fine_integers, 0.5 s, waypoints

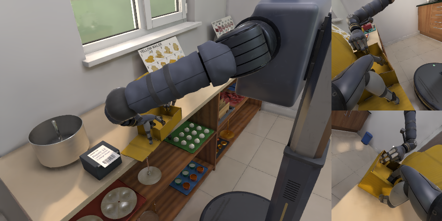R 523 -41 823, -1 32 -95, -16 93 32, 13, tips 15 19 124, 20 47 116, 5 48 114, -10 38 64, -21 39 59. L 452 134 815, -36 -22 -91, -6 98 -21, 96, tips 15 12 123, 23 -99 126, 6 -106 125, -11 -40 66, -24 -38 60. Base. Camera -120 715 1433, 56 -64 -52, -78 -62 -8
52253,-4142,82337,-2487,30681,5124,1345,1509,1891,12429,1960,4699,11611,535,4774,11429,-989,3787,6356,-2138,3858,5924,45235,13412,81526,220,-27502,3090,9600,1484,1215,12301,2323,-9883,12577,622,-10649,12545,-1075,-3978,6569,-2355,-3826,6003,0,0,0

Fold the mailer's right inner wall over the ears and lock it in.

51860,-4745,79781,-2536,31436,4215,2099,1512,2940,12431,2368,6800,12563,667,6385,12583,-968,4055,6593,-2117,3906,5872,44847,13514,80492,114,-27171,3025,9600,1485,1248,12251,2674,-9919,12577,664,-10635,12478,-1020,-3940,6797,-2436,-3808,6048,-2,1,-2
